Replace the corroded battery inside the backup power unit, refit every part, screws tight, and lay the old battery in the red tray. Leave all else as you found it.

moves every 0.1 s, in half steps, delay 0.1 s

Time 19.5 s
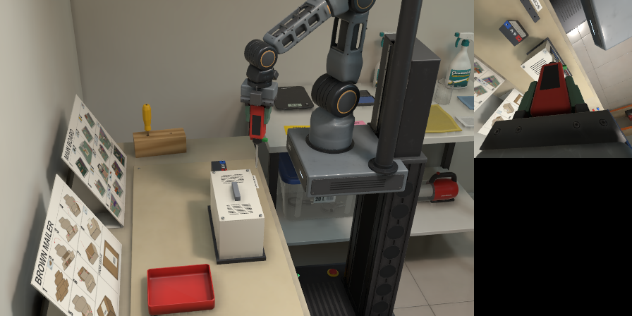C532 R517697623500600500594500467042e585614662

R477506511501536499500
R479506510500534500500
R480504508500528500500
R487502507500520500500
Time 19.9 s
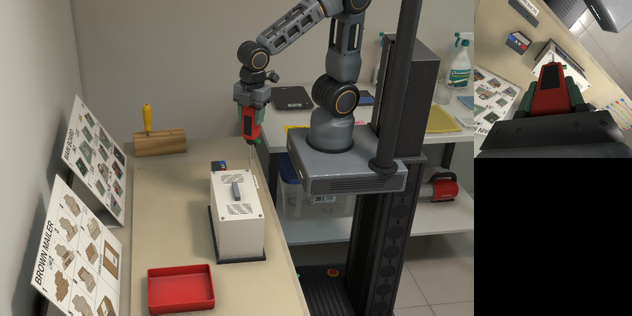C532 R513699625500600500584500446042e582614660

R493500504500512500500
R497500503500506500500
hold
R500498500
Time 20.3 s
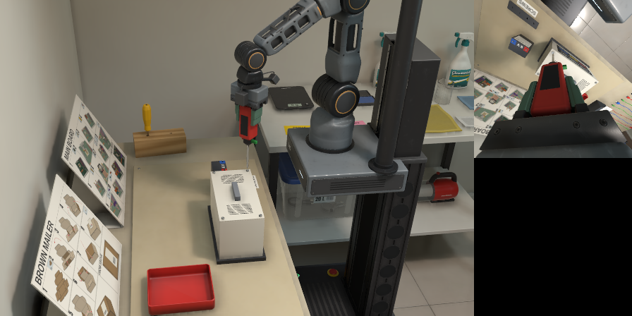C532 R511699626500600500580500440042e581614660

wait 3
R500502500
R501508501
R501512501
R500514500
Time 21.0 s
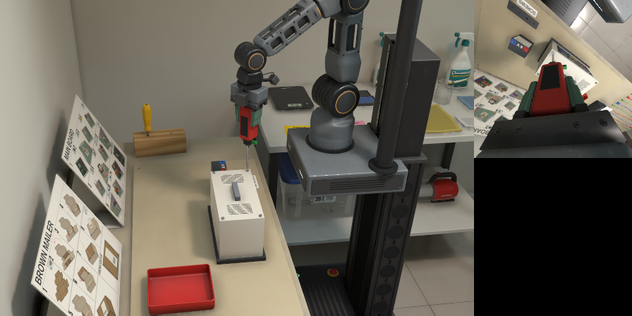C532 R511700626500600500580500440042e580614659

R500514500
R500516500
R500518500
hold
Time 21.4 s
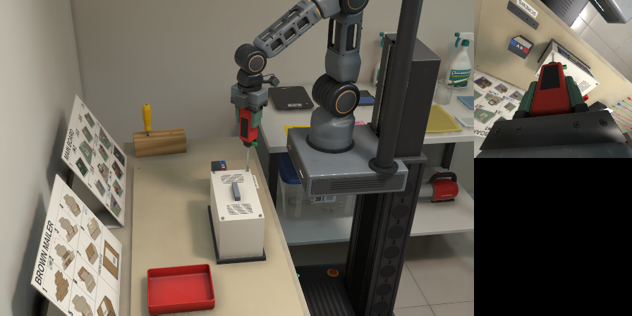C532 R511701626500600500580500440042e580614659

hold
hold
hold
hold
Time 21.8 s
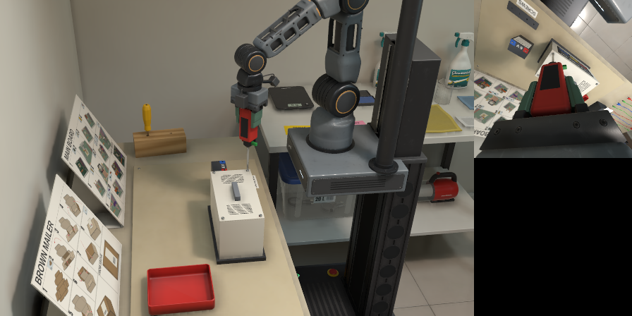C532 R511701626500600500580500440042e580614659

hold
hold
hold
hold
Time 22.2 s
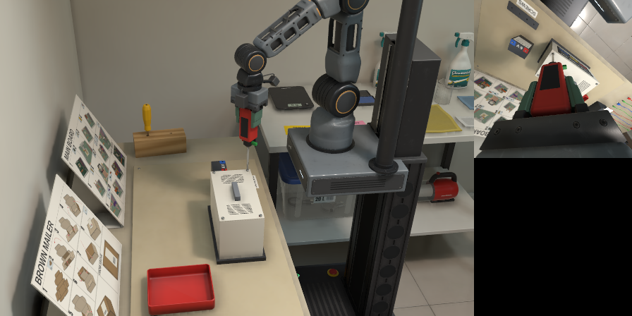C532 R511701626500600500580500440042e580614659

R499520499
hold
R500520500
R500520500
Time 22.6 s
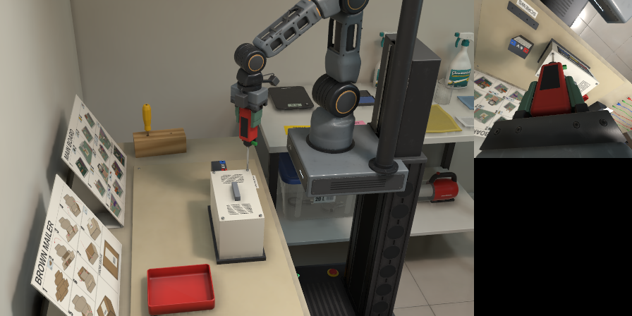C532 R511700626501600500580500440042e580614659

hold
hold
R500520500
hold
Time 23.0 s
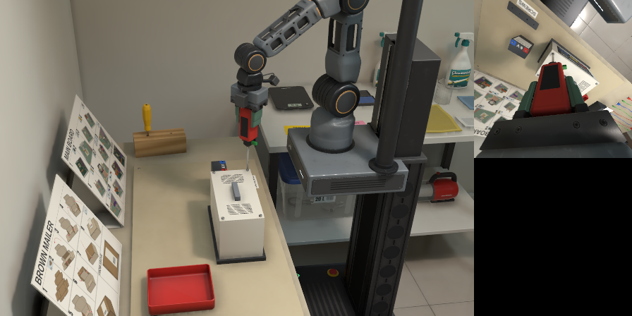C532 R511700626501600500580500440042e580614659

R500520500
hold
hold
hold
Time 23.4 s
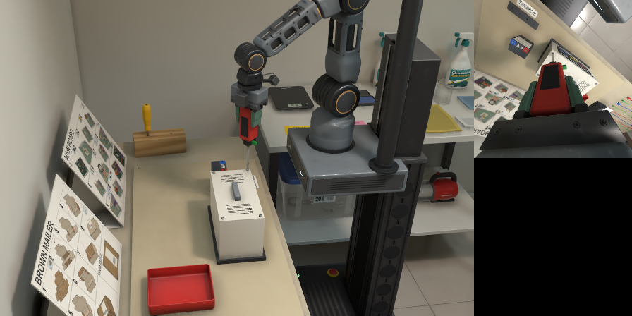C532 R511700626501600500580500440042e580614659

R500520500
hold
R500520500
hold
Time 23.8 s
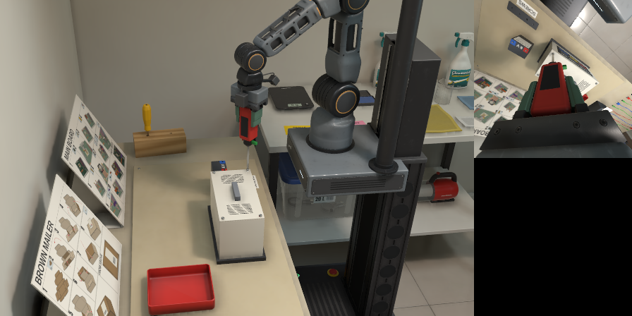C532 R511700626501600500580500440042e580614659

hold
hold
hold
hold
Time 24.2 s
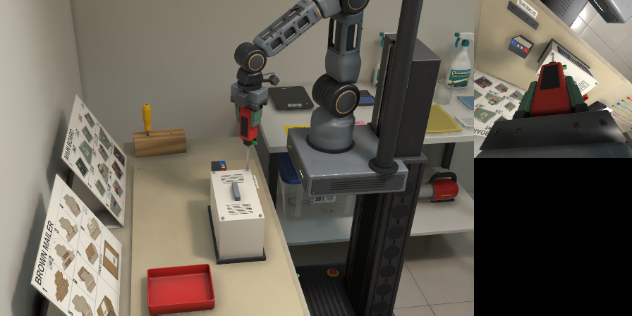C532 R511700626501600500580500440042e580614659

R500508500
R501496499
R502484490500502500500
R505474476500504500500
